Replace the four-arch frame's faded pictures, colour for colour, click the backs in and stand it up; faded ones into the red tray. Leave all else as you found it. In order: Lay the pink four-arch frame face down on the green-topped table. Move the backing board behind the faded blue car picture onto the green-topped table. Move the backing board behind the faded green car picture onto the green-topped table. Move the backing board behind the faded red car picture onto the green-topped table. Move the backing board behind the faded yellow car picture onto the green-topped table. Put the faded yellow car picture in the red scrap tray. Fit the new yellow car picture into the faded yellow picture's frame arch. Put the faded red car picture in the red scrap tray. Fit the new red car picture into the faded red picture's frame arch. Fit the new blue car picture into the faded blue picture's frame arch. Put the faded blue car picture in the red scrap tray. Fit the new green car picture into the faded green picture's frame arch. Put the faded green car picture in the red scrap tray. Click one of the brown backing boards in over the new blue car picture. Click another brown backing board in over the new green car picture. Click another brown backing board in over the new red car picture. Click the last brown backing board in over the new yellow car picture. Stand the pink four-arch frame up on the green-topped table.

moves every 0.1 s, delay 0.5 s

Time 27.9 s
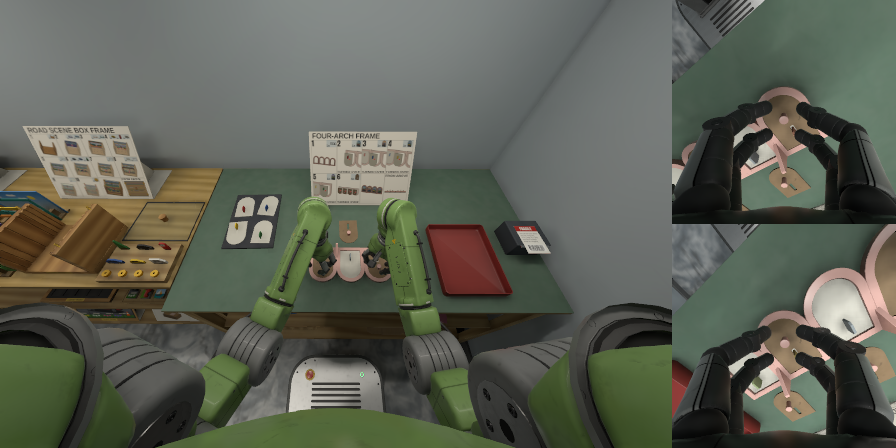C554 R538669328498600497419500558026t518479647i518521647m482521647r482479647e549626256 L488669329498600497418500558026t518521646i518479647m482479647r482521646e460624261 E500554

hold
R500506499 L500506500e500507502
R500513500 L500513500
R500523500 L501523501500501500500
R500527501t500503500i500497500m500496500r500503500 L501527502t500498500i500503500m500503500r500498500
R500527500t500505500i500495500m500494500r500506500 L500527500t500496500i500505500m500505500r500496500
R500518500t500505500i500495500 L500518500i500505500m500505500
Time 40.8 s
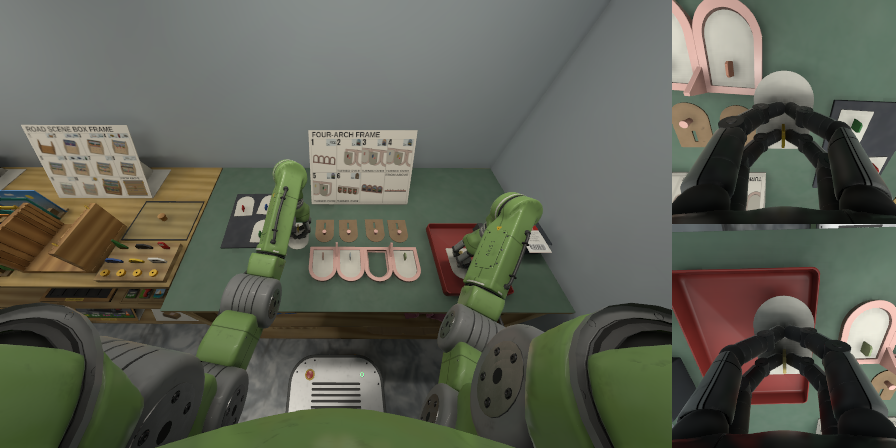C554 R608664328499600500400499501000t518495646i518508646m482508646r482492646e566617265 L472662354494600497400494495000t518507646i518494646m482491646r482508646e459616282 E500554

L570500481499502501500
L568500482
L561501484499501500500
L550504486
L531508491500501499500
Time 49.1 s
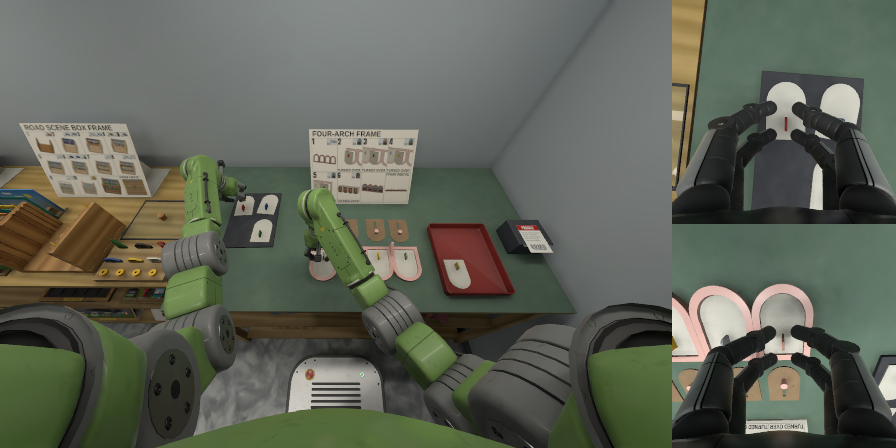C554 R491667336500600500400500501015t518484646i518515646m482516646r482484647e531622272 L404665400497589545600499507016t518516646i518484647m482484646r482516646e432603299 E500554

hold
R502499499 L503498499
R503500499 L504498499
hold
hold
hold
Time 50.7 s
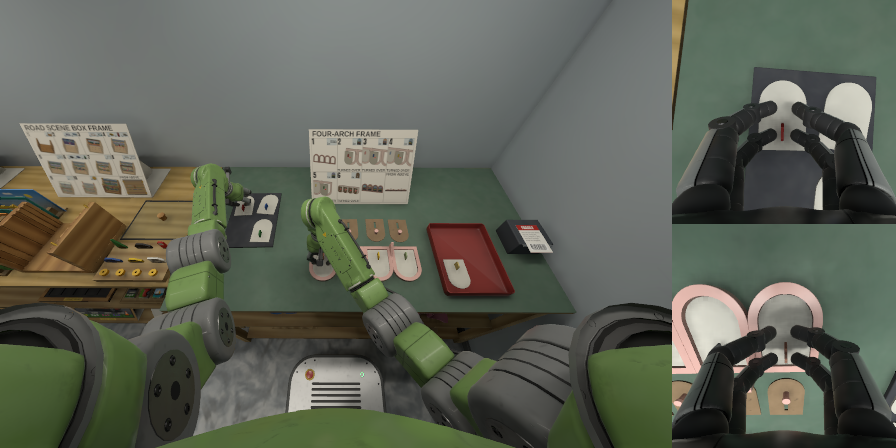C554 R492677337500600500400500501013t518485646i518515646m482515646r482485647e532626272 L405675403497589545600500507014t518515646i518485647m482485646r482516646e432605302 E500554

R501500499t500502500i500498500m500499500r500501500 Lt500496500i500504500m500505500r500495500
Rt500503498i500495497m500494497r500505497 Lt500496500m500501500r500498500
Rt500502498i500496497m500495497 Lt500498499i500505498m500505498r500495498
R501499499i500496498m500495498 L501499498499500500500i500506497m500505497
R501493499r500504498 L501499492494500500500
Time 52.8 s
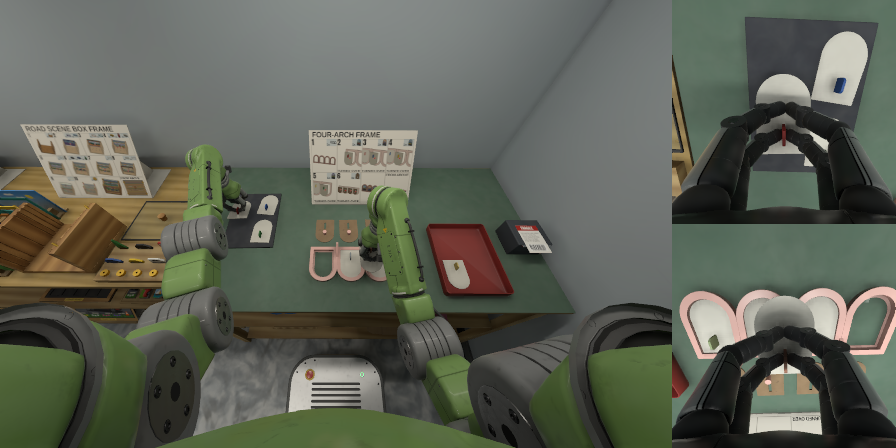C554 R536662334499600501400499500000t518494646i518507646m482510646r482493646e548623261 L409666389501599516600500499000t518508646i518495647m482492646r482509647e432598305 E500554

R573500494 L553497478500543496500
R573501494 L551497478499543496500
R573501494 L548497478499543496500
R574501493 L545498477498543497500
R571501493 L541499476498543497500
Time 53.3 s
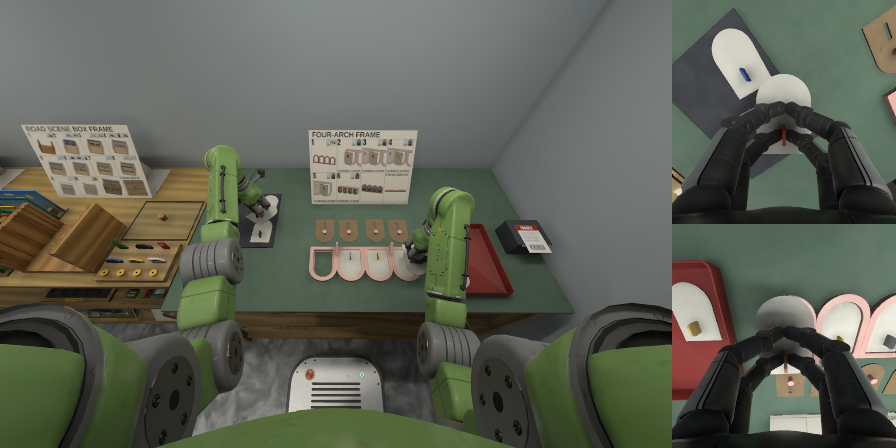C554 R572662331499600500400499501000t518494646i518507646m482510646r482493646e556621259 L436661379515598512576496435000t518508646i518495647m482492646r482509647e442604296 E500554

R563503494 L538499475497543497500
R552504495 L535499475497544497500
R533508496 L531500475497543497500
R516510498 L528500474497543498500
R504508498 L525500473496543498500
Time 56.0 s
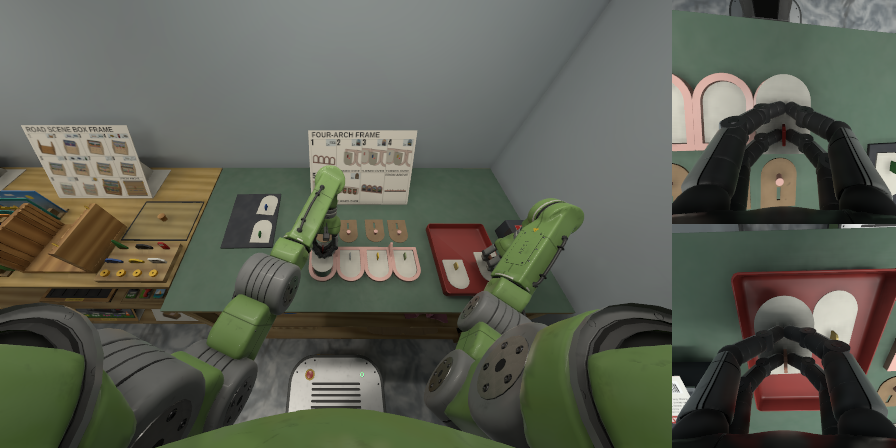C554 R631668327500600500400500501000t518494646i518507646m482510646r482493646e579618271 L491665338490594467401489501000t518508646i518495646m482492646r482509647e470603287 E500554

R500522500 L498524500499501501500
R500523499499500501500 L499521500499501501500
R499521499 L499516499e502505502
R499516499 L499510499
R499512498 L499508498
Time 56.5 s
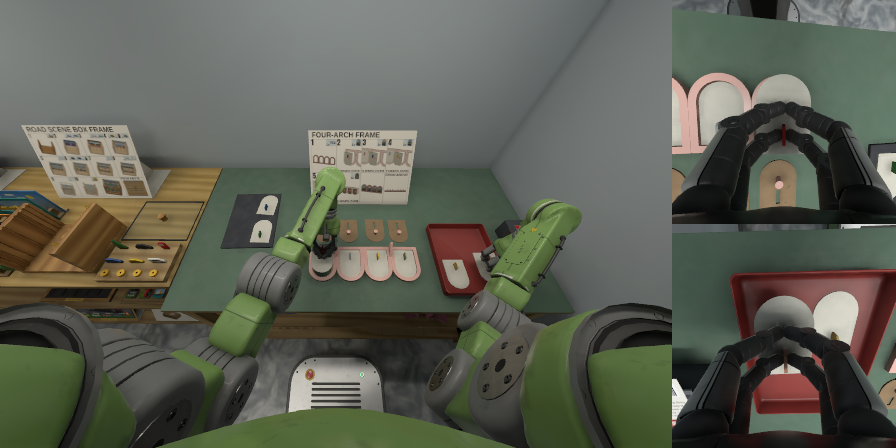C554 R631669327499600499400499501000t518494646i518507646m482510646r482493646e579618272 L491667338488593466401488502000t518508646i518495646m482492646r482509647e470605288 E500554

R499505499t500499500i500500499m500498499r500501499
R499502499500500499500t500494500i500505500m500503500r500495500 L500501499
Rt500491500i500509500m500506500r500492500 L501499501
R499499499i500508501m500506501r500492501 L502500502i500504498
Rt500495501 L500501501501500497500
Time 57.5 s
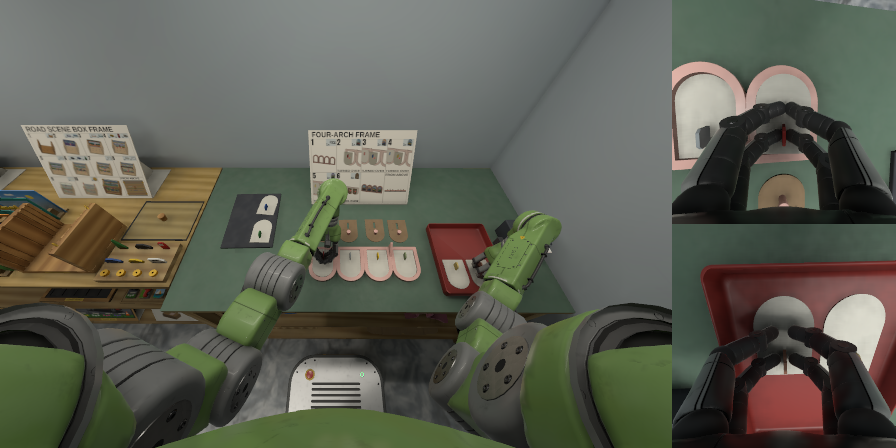C554 R631682327498600496400498501012t518486646i518514646m482514646r482487646e580622272 L491678339487592464401487503000t518507646i518494646m482492646r482509647e471609290 E500554

R470465502 Lt500501499i500500499m500501499r500498498
R447478504500500500500 L499500499500500499500t500506500i500494500m500496500r500503499
R431488505 Lt500508501i500490501m500492501r500506500
R426493505 Lm500492501r500507501
R425496505500500501500 Lr500505501
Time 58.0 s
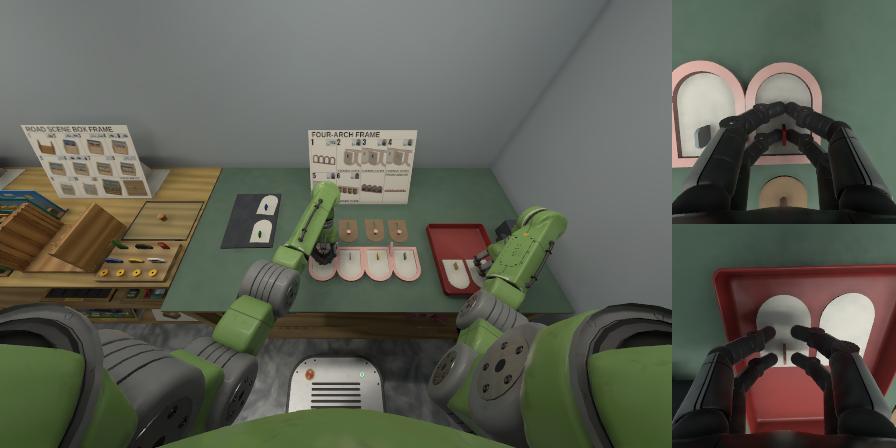C554 R631676327498600496400498501016t518484647i518515647m482516647r482484647e580620272 L491680339495594467400496503000t518508646i518495646m482492646r482509647e468612287 E500554

R425497505501500501500 L500498499
R425497505 L500493499
R425497504e479499490 L499485499e500498501
R425498505500500501500 L499472499500499500500
R425499505501500500500 L498464502500495500500
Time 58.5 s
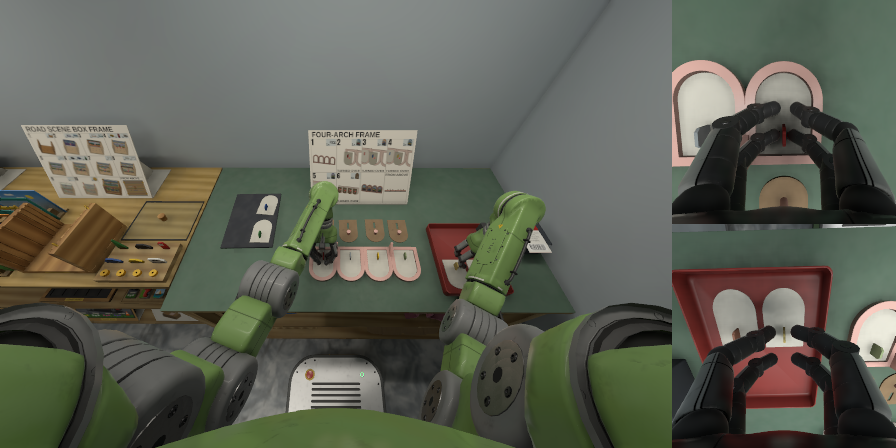C554 R606665329499600497400499501016t518484647i518515647m482516647r482484647e567620267 L491680339497594467400497503012t518515647i518487646m482486647r482514646e468612287 E500554

R425500505e484503501 L495468510500484500500e499485504
R426500504 L491478518500471500500
R425500505 L489489523499463499500
R427500505501500501500 L488494526500461499500
R434502504 L488496526500460499500e486489511
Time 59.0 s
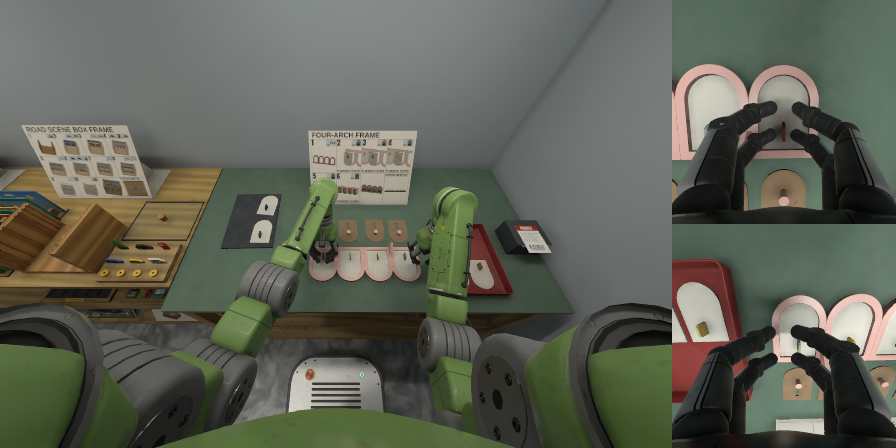C554 R569664332500600498400500501016t518484647i518515647m482516647r482484647e555623261 L491675339497594467400497502015t518516647i518484647m482484647r482516647e468611287 E500554

R446504503 L489496524500460499500e486491507
R465508501e491503509 L487496524501460500500e486497504
R483511499e496500503 L485497524501460500500e486502502
R495508498 L482496525501460500500
L479497525501460500500
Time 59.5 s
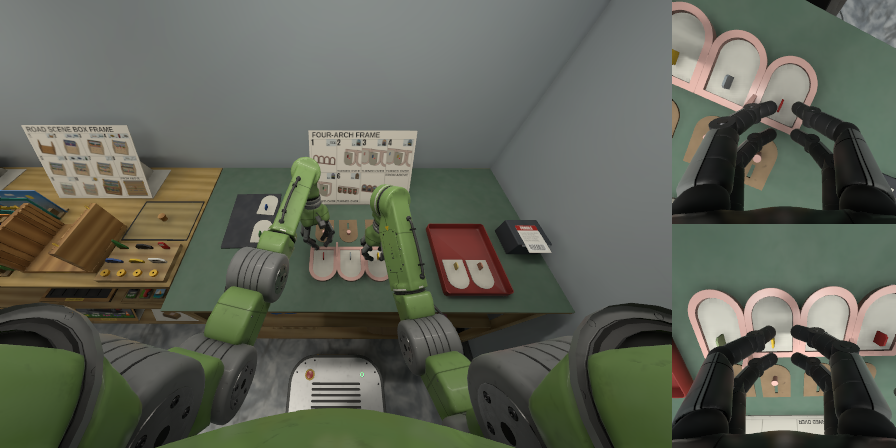C554 R532664336501600499400501501016t518484647i518515647m482516647r482484647e546624264 L488665349513594469411498455015t518516647i518484647m482484647r482516647e463604292 E500554

R500500499 L475498526501460500500
L471498527501460499500
L467499527501460500500
L465499527501459500500
L462499528502459501500
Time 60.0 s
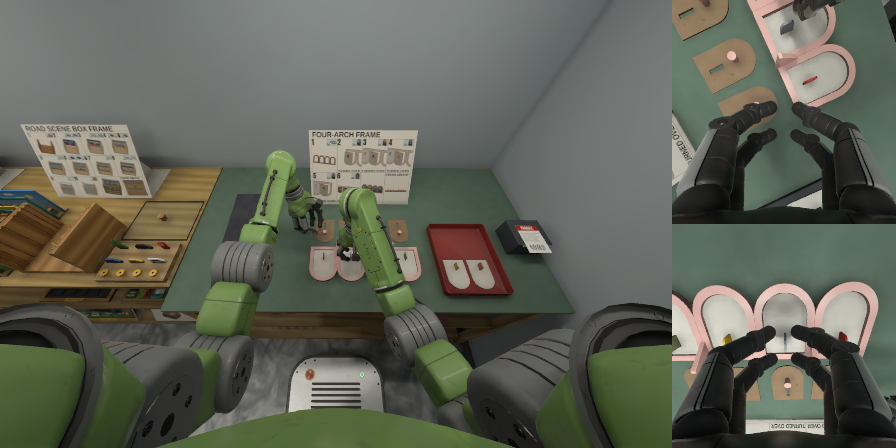C554 R516668337500600499400500501016t518484647i518516647m482516647r482484647e542624267 L481663362531594485462498408015t518516647i518484647m482484647r482516647e457602294 E500554

L458499529502460501500
L455499529502460501500
L454499530501460501500
L454499530501460501500
Re500499501 L455499529502461501500e490499516
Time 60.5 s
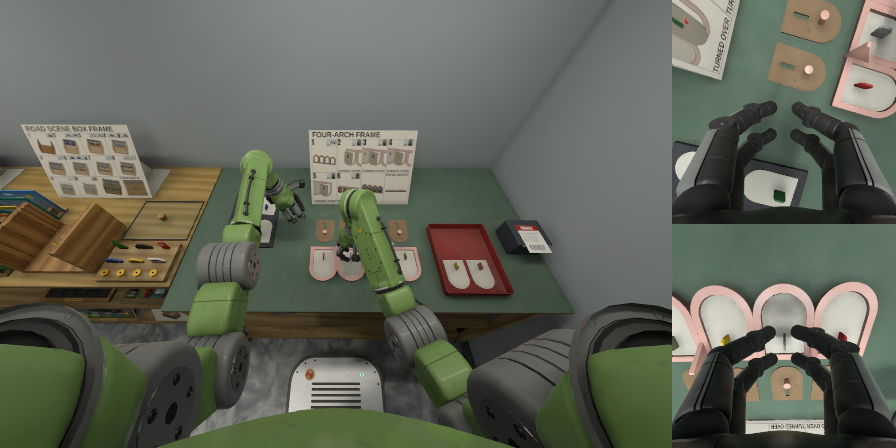C554 R516668337500600500400500501016t518484647i518516647m482516647r482484647e542625267 L466663377533594509532498405015t518516647i518484647m482484647r482516647e450602294 E500554

L460501525502465501500
L468504521501471501500
L480507513501482501500
L491510505501492502500
L498508500
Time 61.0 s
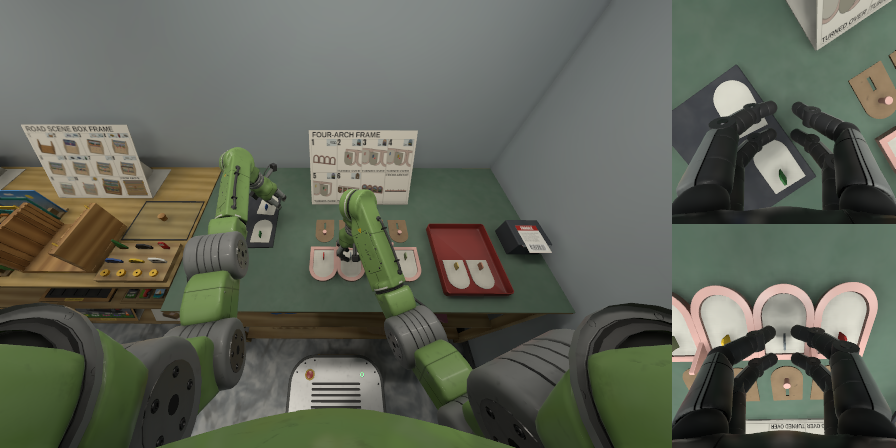C554 R516668337500600500400500501016t518484647i518516647m482516647r482484647e542625267 L443663394519594529586498449015t518516647i518484647m482484647r482516647e443599299 E500554

L501502499501499501500
L502499499
hold
hold
hold
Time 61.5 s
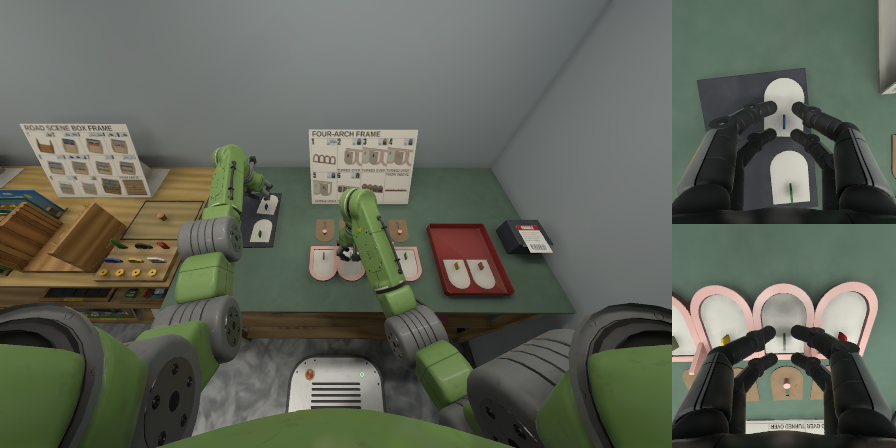C554 R516667337500600500400500501016t518484647i518516647m482516647r482484647e542624266 L428665403505594535599499488015t518516647i518484647m482484647r482516647e440597306 E500554

hold
hold
R502500499 L502498498
hold
R502500499 L502499499
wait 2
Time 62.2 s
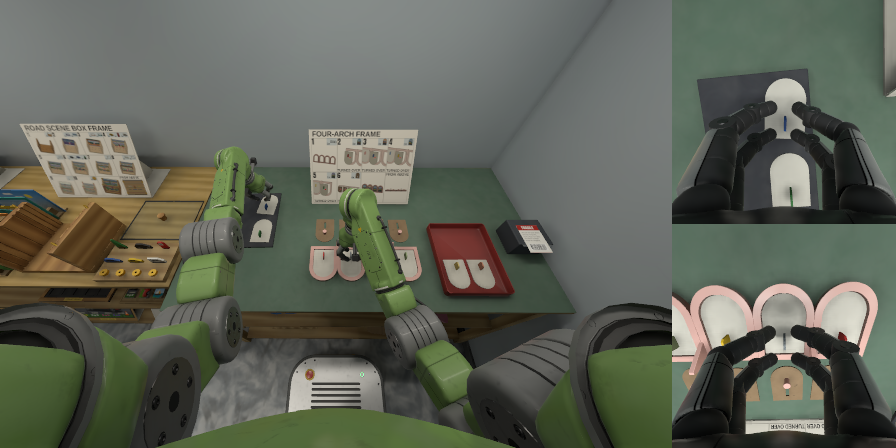C554 R516667337500600500400500501016t518484647i518516647m482516647r482484647e542624266 L428666404504593536599500489015t518516647i518484647m482484647r482516647e440598306 E500554

R500505500 L501504500
R500513500 L502511502500501500500
R500523500 L502522504
R501530500501500500500t500504500i500497500m500497500r500503500 L502527505t500496500i500503500m500504500r500497500
R501527500t500506500i500495500m500495500r500505500 L502525502t500494500i500506500m500506500r500494500
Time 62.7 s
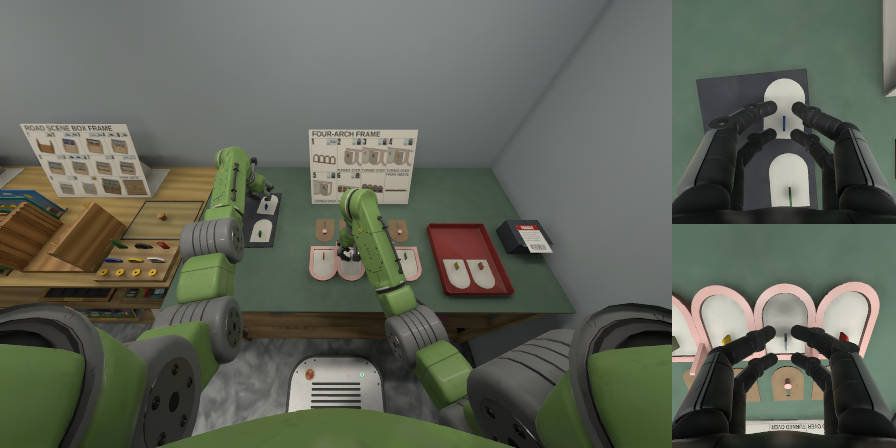C554 R516667337500600500400500501016t518484647i518516647m482516647r482484647e542624266 L429666404504593536599500489015t518516647i518484647m482484647r482516647e440598306 E500554

R501518499t500506500r500505500 L501517500t500494500
R500508498t500506500i500495500m500495500r500505500 L501508498t500494500i500506500m500506500r500494500
R500503498t500506500i500495500m500495500r500505500 L501501498t500494500i500506500m500506500r500494500
R501500499t500506500i500495500m500495500r500505500 L501499497i500506500m500506500r500494500
Ri500495500m500495500r500505500 Lt500498498i500503498m500504498r500496498
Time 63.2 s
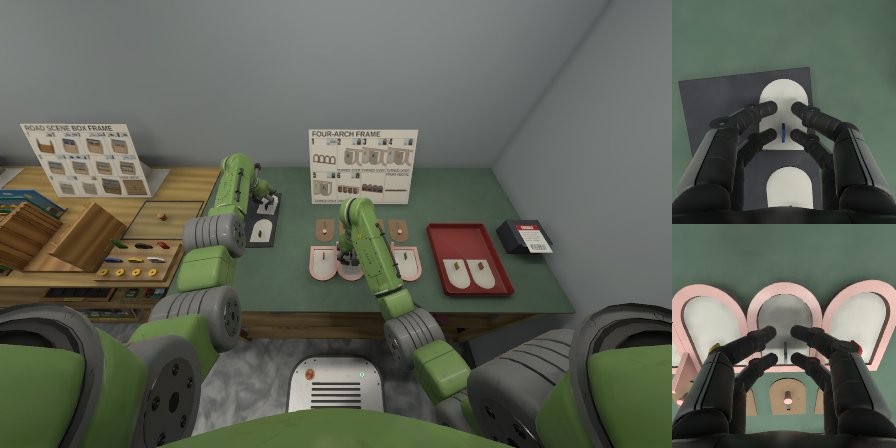C554 R516677337500600500400500501013t518486647i518515647m482515647r482485647e542628266 L429675406504594535599500488013t518514647i518485647m482485647r482515647e440599309 E500554

Rt500503498i500497498m500496498r500504498 Lt500495496i500508495m500509495r500492495
Rt500503497i500495497m500495497r500505497 Lt500497498i500504497m500505497r500495497
Rm500495497
R501498499
R501492499t500503499 L501493498
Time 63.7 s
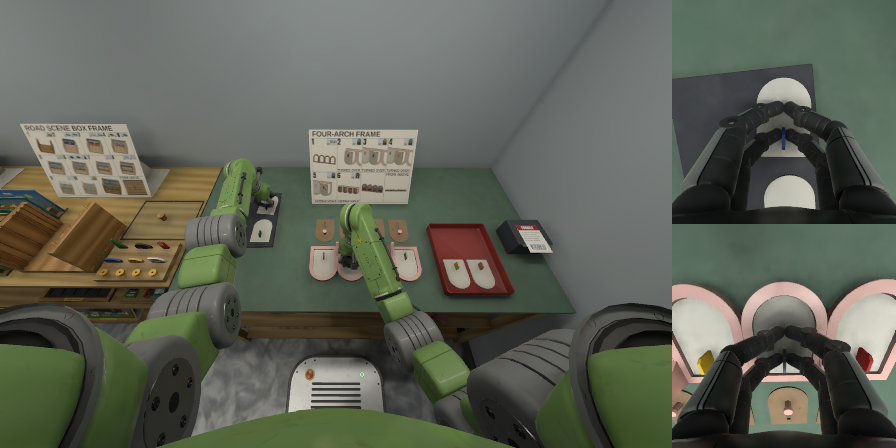C554 R516681337500600500400500501000t518494647i518508647m482509647r482491647e543630265 L429679406504593536599500488000t518506647i518493648m482491648r482508648e440600310 E500554

R501485499 L501484498
R500472499e498494506 L501470499
R504461500 L504462497500503500500e502504494
R522461504e499491507 L518463490501513500500e506509488
R543471508 L535474481501524500500
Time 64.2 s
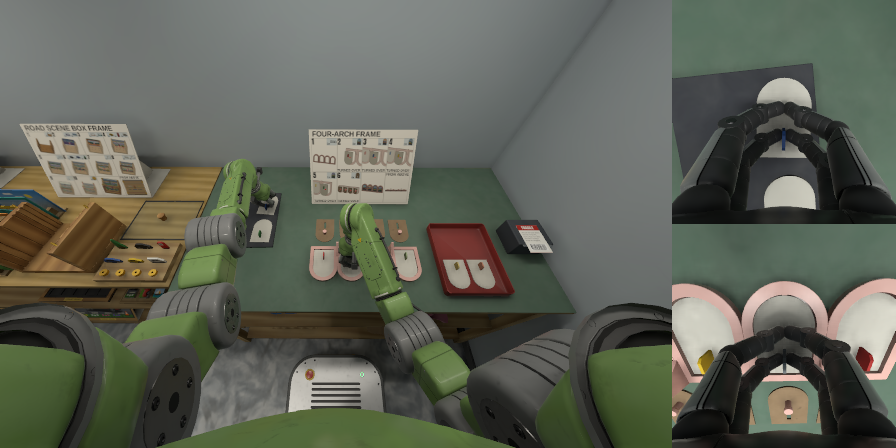C554 R516681337500600500400500501000t518495646i518507646m482509646r482492646e543630265 L429679406504593535599500488000t518506646i518493646m482492647r482508647e440600310 E500554

R560483512 L549483476501534500500m500505498
R569492513 L556492473501539501500
R572496514i500497498 L559496472501541500500
R571496515 L560497471501542500500
R571497515 L557497471501542499500
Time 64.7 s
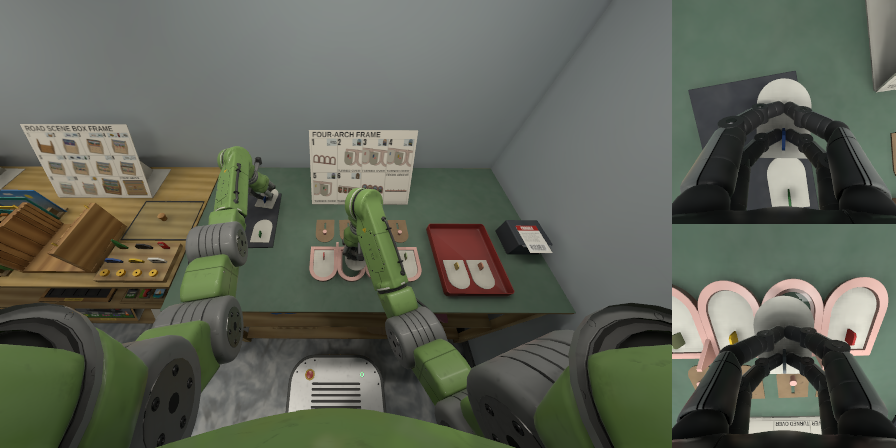C554 R522666338500600501400500501000t518495646i518507646m482509646r482492646e543627267 L434665403508593536597500477000t518506646i518493646m482492647r482508647e442602306 E500554

R570498515t500502499i500496499 L555498471501542499500
R571499514i500496499 L552497471501542499500t500498499
R571499514 L549498470501542499500
R571500514e528482522 L545498469500542499500e508498504
R568501514501499499500 L542498469500541499500e515498507
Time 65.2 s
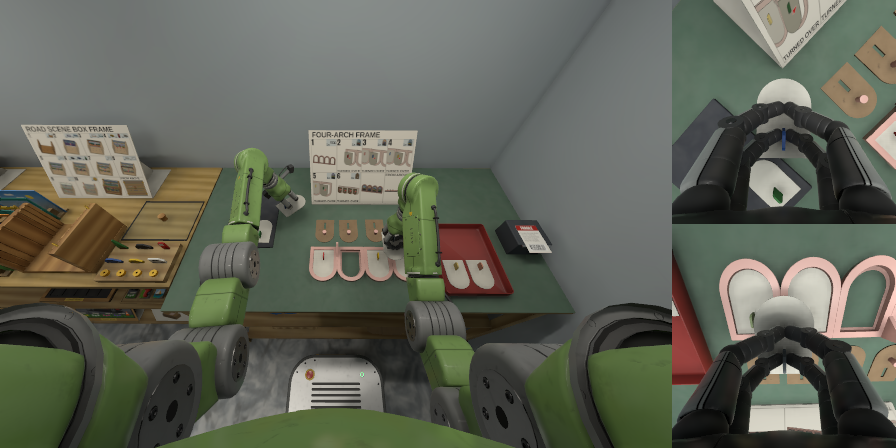C554 R556663346499600500400499501000t518495646i518508646m482509646r482492646e552623271 L462661390528592526562503421000t518506646i518493646m482492647r482508647e448606297 E500554

R561502513 L538498469500541498500
R550505510 L535500467500542498500
R531507506 L531498467500542498500
R514510502 L528500466500541498500
R503507500 L524499466500541498500
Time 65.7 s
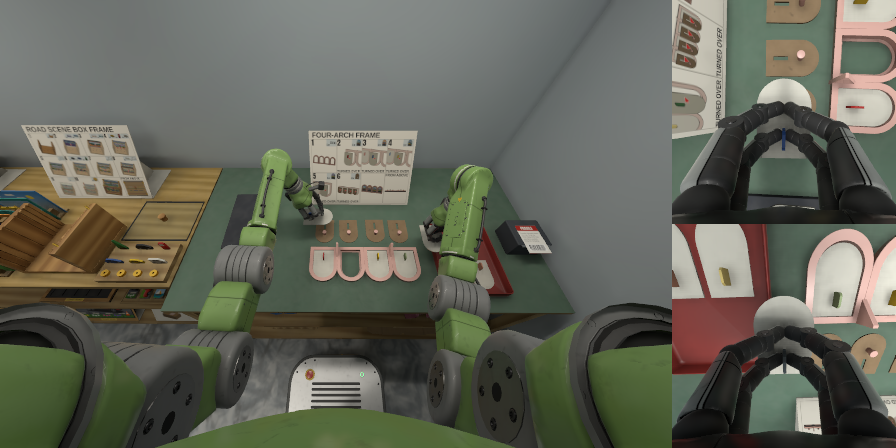C554 R591664353499600499400499501000t518495646i518508646m482509646r482492646e565619281 L487661374539592503494505400000t518506646i518493646m482492647r482508647e456607295 E500554

L522500465499542498500
L522500465499542498500
R499499499500500499500 L522501465499540498500
L520501470500535498500
L516503475500529498500
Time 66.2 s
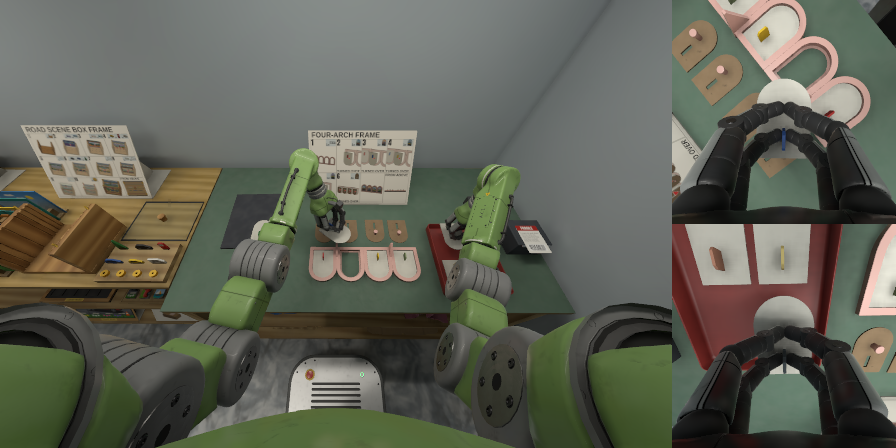C554 R609667357499600500400499500000t518495646i518508646m482509646r482492646e575614288 L503660357533591477430507428000t518506646i518493646m482492647r482508647e464605296 E500554

L509508483500519499500
L504511490499510500500
L500508496
hold
Li500503499
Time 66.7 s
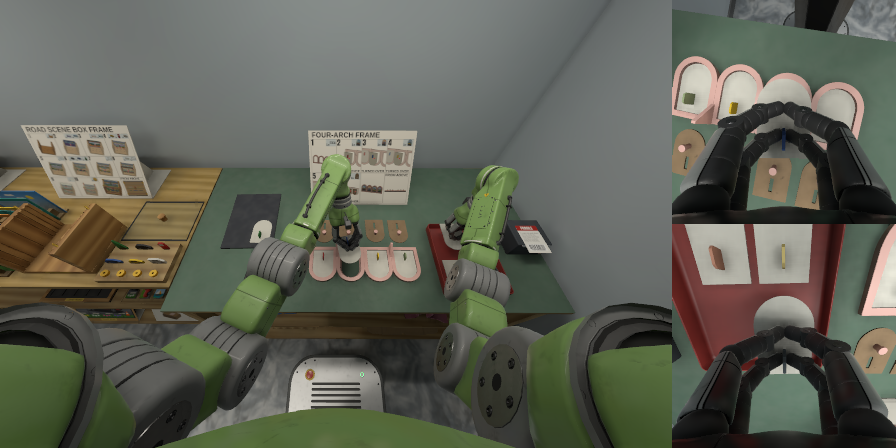C554 R610668357500600500400500500000t518495646i518508646m482509646r482492646e575615288 L513661341514591460401510488000t518506646i518493646m482492647r482508647e474602295 E500554

hold
hold
hold
hold
R498498499 L497500499
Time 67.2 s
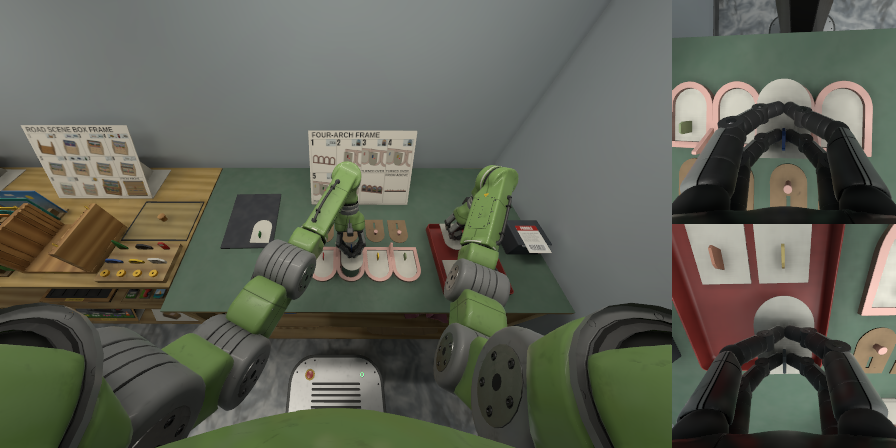C554 R609668357500600500400500500000t518495646i518508646m482509646r482492646e575615288 L515665338509590458401510501000t518506646i518493646m482492647r482508647e477604294 E500554

hold
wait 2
R499503499 L499505498501500500500
R499509499499500500500 L499512498
R499518499498501500500 L499520497i500504498
R499523499497501500500 L499524498501500499500
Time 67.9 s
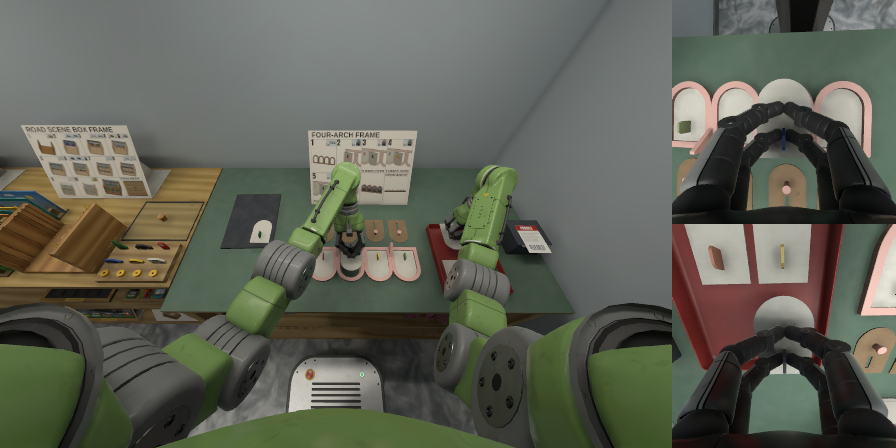C554 R609667357500600500400500500000t518495646i518508646m482509646r482492646e575615288 L515665338509590458400510501000t518506646i518493646m482492647r482508647e477604294 E500554

R498525499 L499523498
R499522499 L499517499
R499517498 L499511499
R499511498 L499507498
R499506498t500499499i500500499m500498499r500502499 L499503499
Rt500493500i500505500m500503500r500496500 L498500500
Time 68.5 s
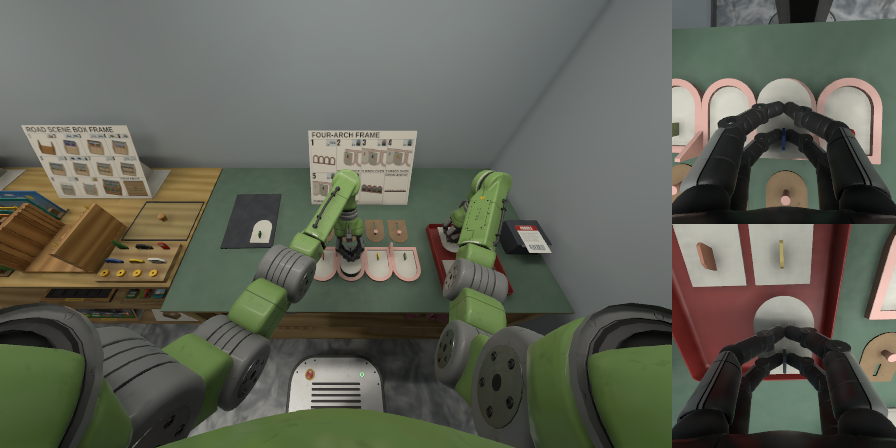C554 R609674357500600497400500501000t518495646i518508646m482509646r482492646e575616289 L515672337509591459401510501000t518506646i518493646m482492647r482508647e476609293 E500554

R499499499t500490500i500509500m500507500r500493500 L497499501
Ri500508501m500507500r500492500 L497500502
Ri500505501 L498501501501500503500
R499498499r500497500 L499503500501500505500i500503499
R499493499 L500504498502500506500
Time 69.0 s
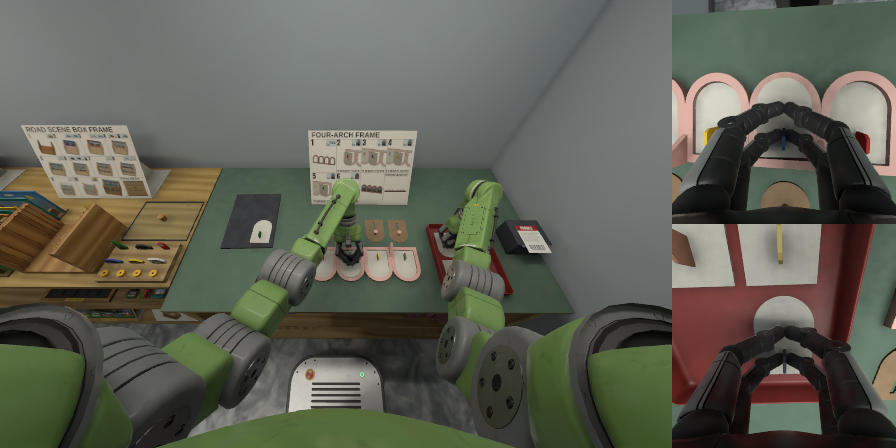C554 R609683357500600497400500501000t518494646i518508646m482509646r482492646e575619289 L515678337509591459401510501000t518506646i518493646m482492647r482508647e476612293 E500554

R499485499 L501504498502500506500
R499473499 L500503498501500505500
R495464497 L500501499501500503500m500505498
R479464490 Lt500501499i500500499m500502498r500498498
R460470481500500500500 Lt500506500i500495500m500496500r500504500
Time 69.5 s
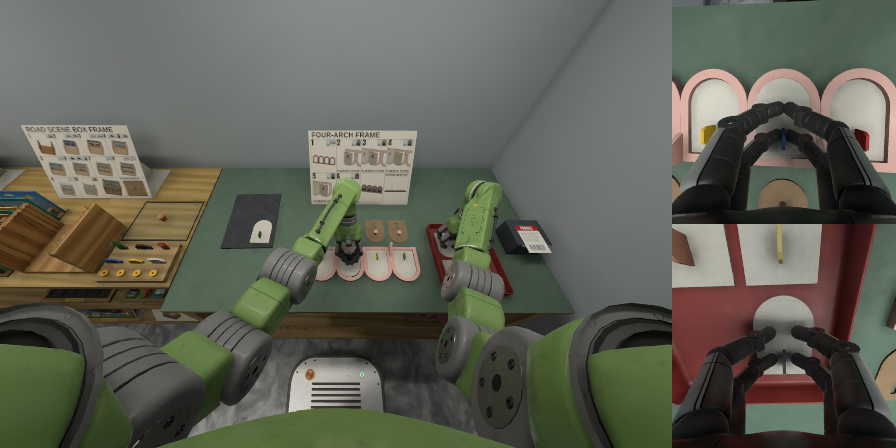C554 R609683357500600497400500501015t518484646i518516647m482516646r482484646e575619289 L514679338506591460400507501000t518506646i518493646m482492647r482508647e477612294 E500554

R446481474501500500500 Lt500509500i500492500m500492500r500507500
R440489472 Lt500508501i500492501m500492501r500507501
R438495471500500501500e472507466 Le500500501
R440498472 L499498499m500498500
R447502474500500501500 L499493499
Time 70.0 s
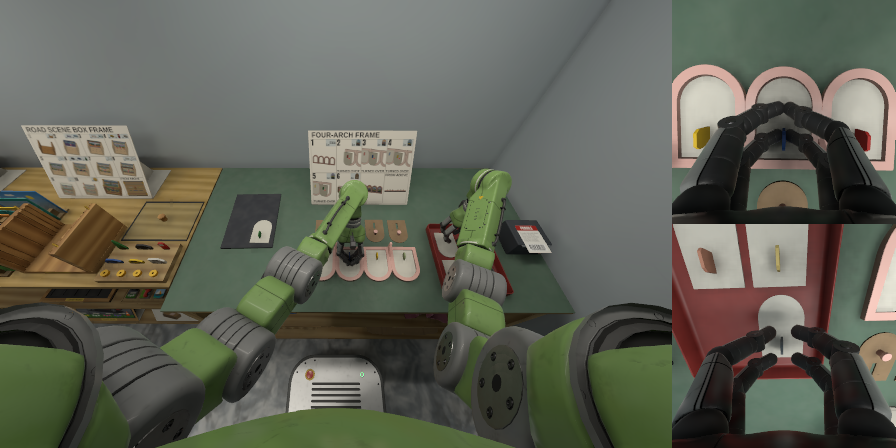C554 R606670356500600498400500501016t518484646i518516647m482516646r482484646e573616287 L514681338499592462400500501000t518506646i518493646m482492646r482509646e479611294 E500554

R457506479 L499486499
R473509487 L499471500500498500500
R487511493 L496461502501495501500
R495508497 L487467509502483502500
L478480516502471503500
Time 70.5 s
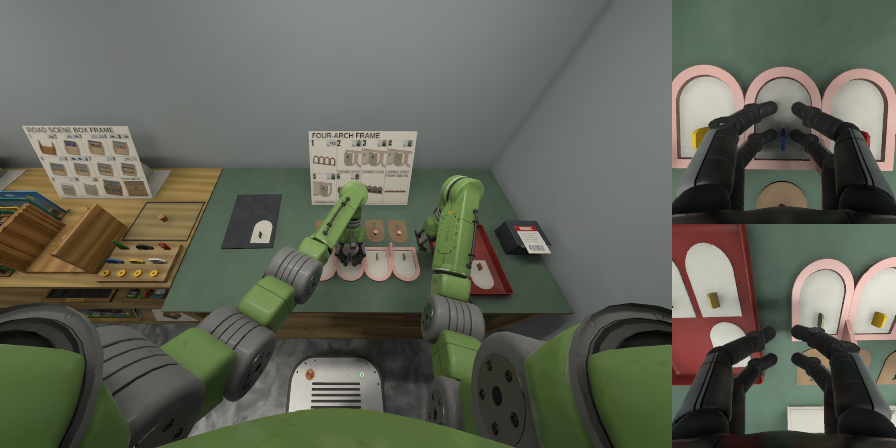C554 R578665343501600500400501501016t518484646i518516647m482516646r482484646e559622270 L515681338500592462400500501015t518515647i518485647m482484647r482516647e480612294 E500554

L472490522502462503500
L471494524503460504500
L470497523504459504500
L470497522505460504500
L470497521504460504500
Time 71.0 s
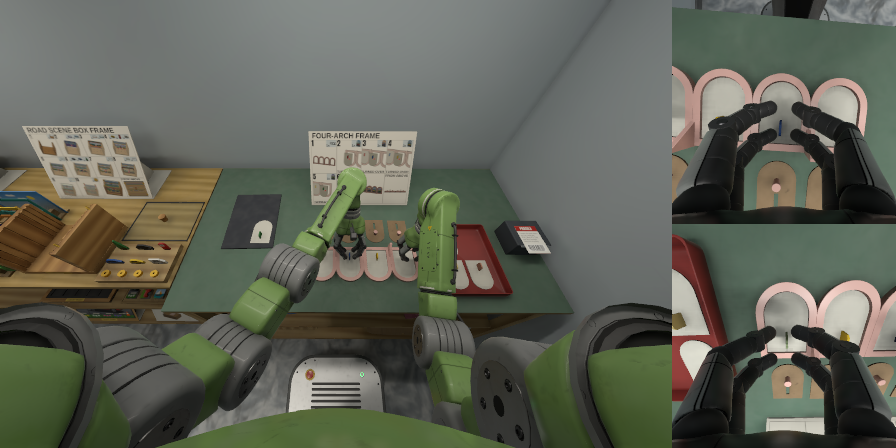C554 R566669337500600500400500501016t518484646i518516647m482516646r482484646e554626263 L513668340502593464400499491015t518516647i518484647m482484646r482516647e477606293 E500554

L469497520503459505500
L467497519503459505500
L465498517502459505500
L463498515501460505500
L461499513501460505500
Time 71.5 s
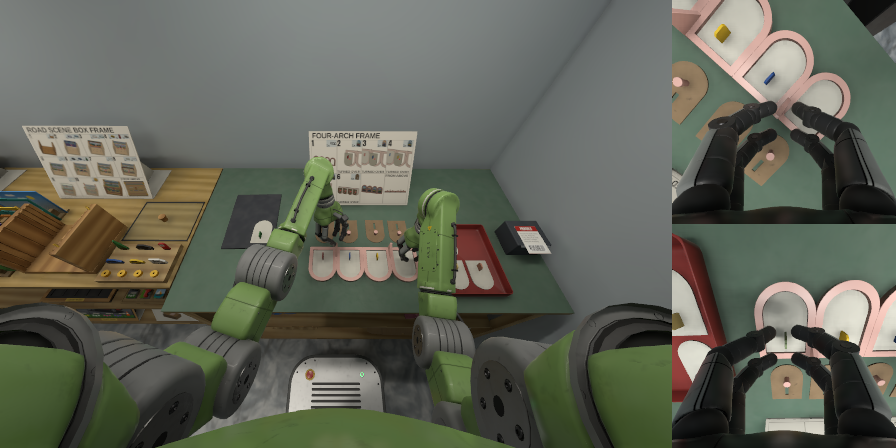C554 R566669337500600500400500501016t518484646i518516647m482516646r482484646e555626263 L499665352518596476430496429015t518516647i518484647m482484646r482516647e467605292 E500554

L459499511500460505500
L457499509499459505500
L455500507498459505500e488500500
R500500499 L454500506497459505500
L452500505497460505500
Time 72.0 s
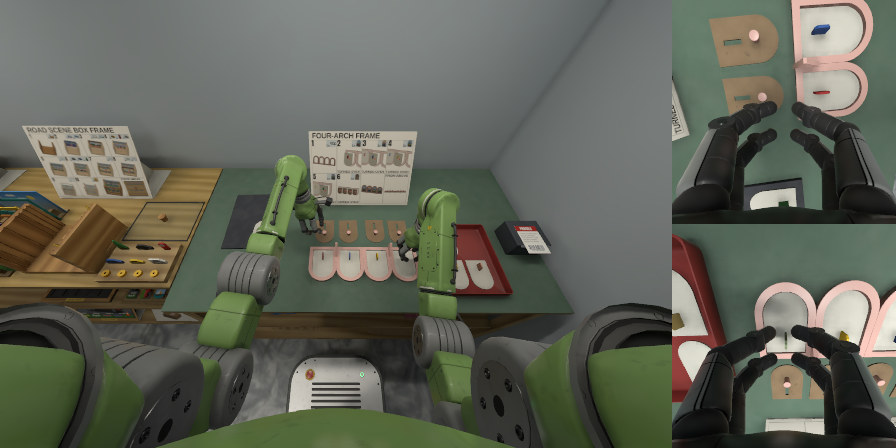C554 R566669337500600500400500501016t518484646i518516647m482516646r482484646e555626263 L482664363520598494495495400015t518516647i518484647m482484646r482516647e459605290 E500554

L451499504496460505500
L451500503496460505500
L452500503496461505500e485498511
L457502502497465504500e486501511
L464504501497471504500e488499510
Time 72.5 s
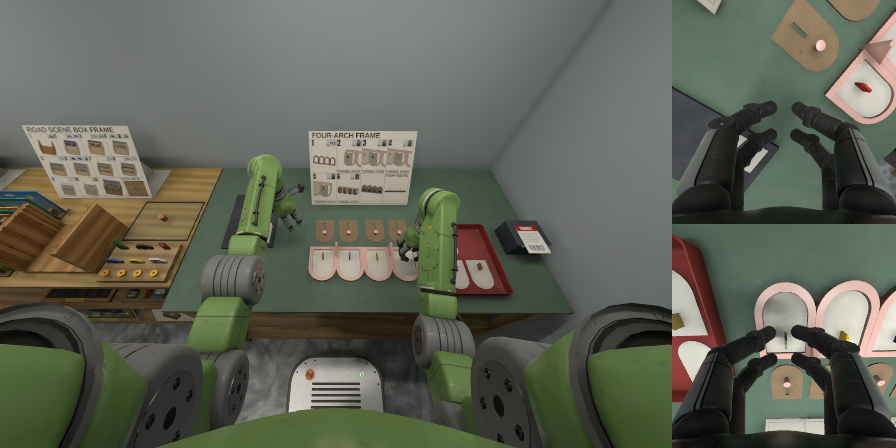C554 R566668337500600500400500501016t518484646i518516647m482516646r482484646e555626263 L460664368512599503563495422015t518516647i518484647m482484646r482516647e452604289 E500554

Re500498502 L477507501499481503500e492499508
Re500498501 L489511500499491502500e497504505
L497509499500497501500e499503502
Le500501501
hold
